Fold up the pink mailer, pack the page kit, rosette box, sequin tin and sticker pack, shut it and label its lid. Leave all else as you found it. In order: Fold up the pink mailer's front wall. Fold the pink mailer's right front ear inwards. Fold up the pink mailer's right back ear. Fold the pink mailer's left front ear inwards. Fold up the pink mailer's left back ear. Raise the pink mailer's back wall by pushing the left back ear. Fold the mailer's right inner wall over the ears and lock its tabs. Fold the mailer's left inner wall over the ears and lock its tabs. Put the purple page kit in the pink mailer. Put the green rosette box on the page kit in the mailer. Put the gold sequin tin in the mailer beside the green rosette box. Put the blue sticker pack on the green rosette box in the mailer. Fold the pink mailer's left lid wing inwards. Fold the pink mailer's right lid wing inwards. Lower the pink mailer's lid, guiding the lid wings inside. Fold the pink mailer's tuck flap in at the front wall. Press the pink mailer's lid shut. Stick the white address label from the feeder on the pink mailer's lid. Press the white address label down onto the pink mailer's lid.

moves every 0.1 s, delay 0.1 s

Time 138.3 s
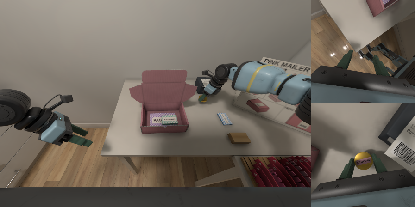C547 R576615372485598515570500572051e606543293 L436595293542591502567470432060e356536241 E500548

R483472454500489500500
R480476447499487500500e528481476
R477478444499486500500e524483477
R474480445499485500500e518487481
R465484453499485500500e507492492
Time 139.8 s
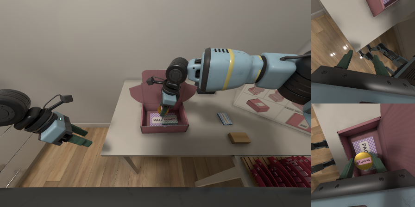C547 R504598333480598500501500600051e588529301 L436594293542591501567470432060e356536240 E500548

R488500500e490501502
R500500500500500501500
R502500500
R501503500
R500519501
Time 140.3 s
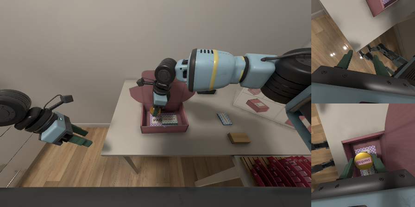C547 R498598333479598499497500600051e579531303 L436595293542591502567470432060e356536241 E500548

R500536501
R500545501e496522502
R500544500e494521502
R500533500e496517501
R500521500500500500514
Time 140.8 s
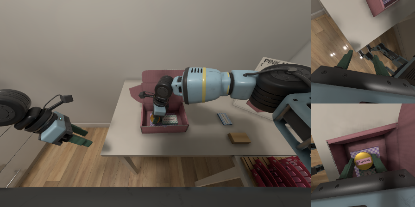C547 R498618333479598499496500600051e578540304 L436595293542591501567470432060e356536240 E500548

R500509500
hold
hold
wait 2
R500475500
R502450500500500500510
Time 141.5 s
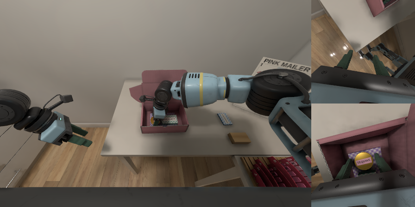C547 R498621333479598499496500600065e577543304 L436594293542591502567470432060e356536240 E500548

R509442500500502500500e513465496
R520452500500505499500
R539470500499510499500
R557488500498514498500
R565497500498516498500e551495479
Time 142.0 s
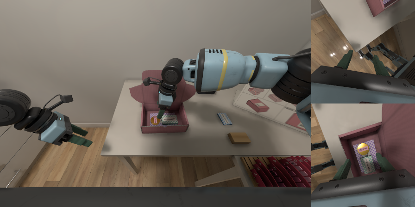C547 R507598333480598501504500600075e588529301 L436595293542591502567470432060e357536241 E500548

R566499499498517498500e548494476
R565498498498517498500e546496473
R565498499498517498500e543498471
R565498500498516498500e540499469
R565499502497517498500e535503470
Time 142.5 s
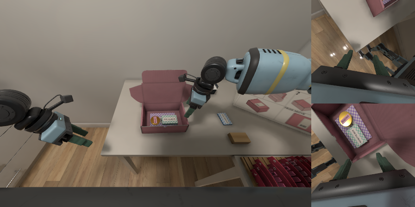C547 R542596333484599503535503594075e613527287 L436595293542591502567470432060e356536241 E500548

R561498512497518498500e524502478
R556499526498518497500e511502487
R545499542498518497500e496501504
R532500553498517498500e481501519
R517502556498515498500
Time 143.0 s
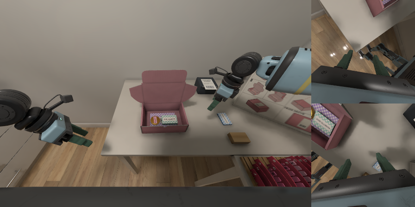C547 R574596344488599504564505577075e623529279 L436595293542591502567470432060e356536241 E500548

R506501556499515497500
R501501551499516497500
R501504543499518497500
R504508531499520497500
R512511500499518497500e500500500
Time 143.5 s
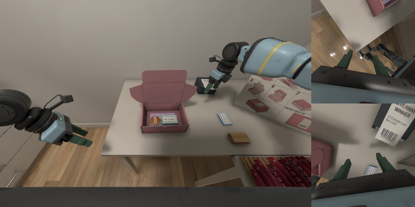C547 R579596370493600503584505554075e603532295 L436595293542591502567470432060e356536241 E500548

R521513472499517498500
R529515455499516498500
R531516449499516498500
R531517447498516498500e545498460
R531517446498516499500e540498459
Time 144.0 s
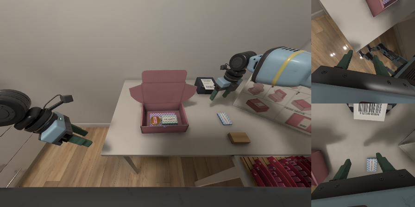C547 R591603357498600502597501524075e617532285 L436595293542591502567470432060e356536241 E500548

R523512460498512499500e527500469
R510505481499506500500
hold
hold
hold
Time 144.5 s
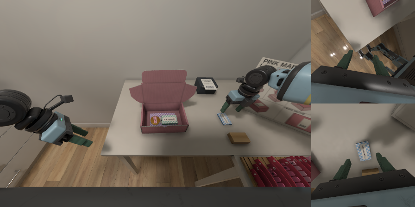C547 R601609340500600501600500507075e630532272 L436595293542591502567470432060e356536241 E500548

hold
R500522498
R500543497
R501544497
R500529499
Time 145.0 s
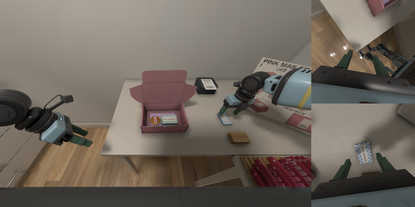C547 R601618340500600500600500507075e629536273 L436595293542591502567470432060e356536241 E500548

R500515500
hold
hold
R500500500500500500466
hold
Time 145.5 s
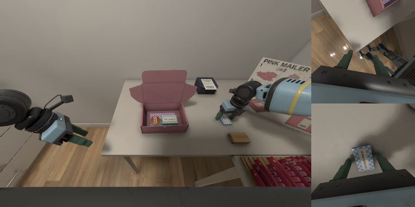C547 R601626339500600500600500507075e628539274 L436595293542591502567470432060e356536241 E500548

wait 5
R500500500500500500490
hold
hold
hold
hold
R500479500e502488497
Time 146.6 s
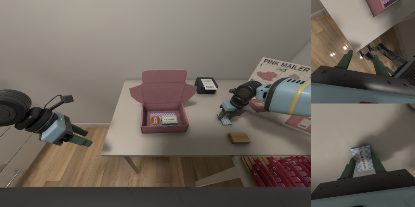C547 R601626339500600500600500507048e628539274 L436595293542591502567470432060e356536241 E500548

R500458500e505479492
R500444500500495500500
R498445502499490500500
R490453519500484500500
R480465536500481499500
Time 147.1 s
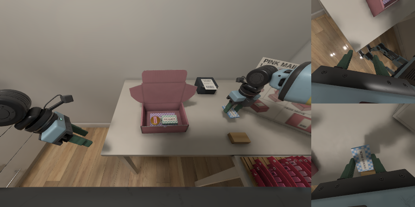C547 R601605340499600500599500514048e630531271 L436595293542591502567470432060e356536241 E500548

R472482549499481499500e459493542
R468495554500482500500e450500546
R470500551501484500500
R474500545501486500500
R478502532501485500500
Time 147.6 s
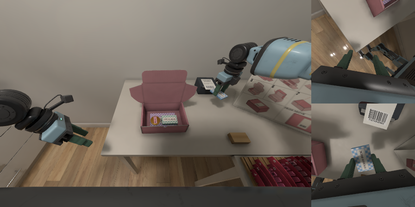C547 R587596364500600499589501546048e609529291 L436595293542591502567470432060e356536241 E500548

R483501506501479500500
R490500480501476499500
R497500461501480500500e538488477
R500500453500485501500e539487474
R495500448499486500500
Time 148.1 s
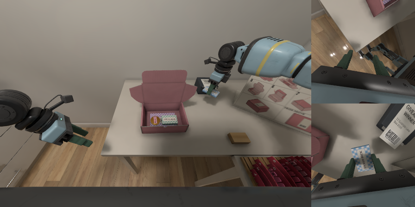C547 R579596363500600501567499574048e607529292 L436595293542591502567470432060e356536241 E500548

R484500444499484500500
R470501446499482500500
R456501456499481500500e501495498
R444502472499481500500e484494514
R437504489499482501500e468495526
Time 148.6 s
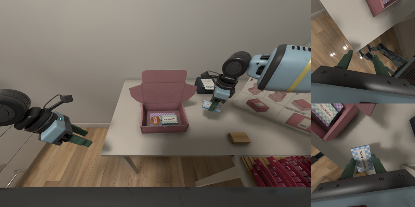C547 R567596336501600501541499591048e619526282 L436595293542591502567470432060e356536241 E500548

R434506499499483501500e458498530
R434504503500483500500
R434504503501483500500
R434504503501483501500e449504523
R449503502500486501500e458502516
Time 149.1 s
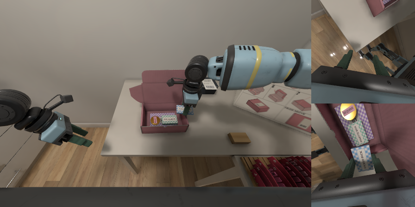C547 R532598334501600500509500600048e597525297 L436595293542591501567470432060e356536241 E500548

R475501501
hold
hold
hold
hold
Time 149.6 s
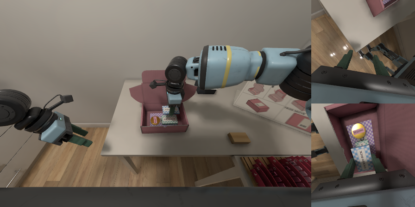C547 R518599334500600500497500600048e586526301 L436595293542591502567470432060e356536241 E500548

R501517500
R502533500
R502540500
R500535501
R499528500e496513502
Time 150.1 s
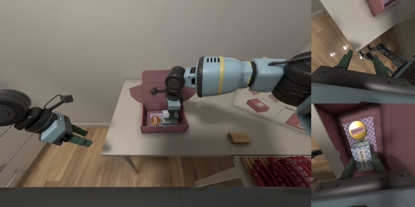C547 R519610334500600500497500600048e585532302 L436595293542591502567470432060e356536241 E500548

R500518500500499500514
R500507500
hold
hold
hold
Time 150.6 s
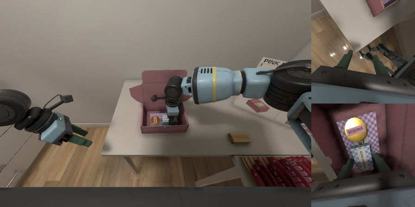C547 R519618334500600500496500600062e584537302 L436595293542591502567470432060e356536241 E500548

R500500500
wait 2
R500477500 L506494524505506496500
R501453500500500500488 L512488548510512491500
R508445499501501504500e519470491 L514486558512515490500
R518451495500501508500e536476484 L515486558512515489500
R532458492499500514500e554488475 L515486557512514489500
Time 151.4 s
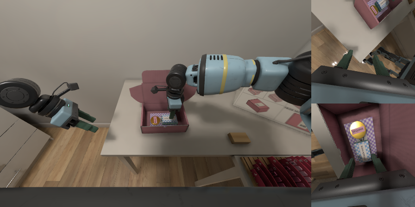C547 R520603334498600500496500600050e589529300 L439591309552585505553472420060e360533251 E500548

R542465492499500519500 L515486557513514489500
R544465498500501523500 L515485557513514489500e522503538
R542464505500501523500 L514486556512514490500e525505538
R538460515499500523500 L513486556512514490500e529510539
R531460523499500522500 L513488555512514489500e533515539
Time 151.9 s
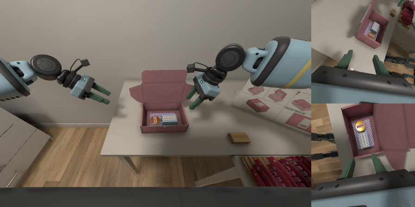C547 R540582333464593501498498600050e619528282 L447583340569572506525484404060e370534271 E500548

R515468528500501522500 L512489550511512490500e535514536
R500478530500501522500 L510489545510511491500e538518533
R485487531500500522500 L508490535508509493500e536518527
R466499533500500522500 L504498518e521513515
R460506529500501519500 Le505504504
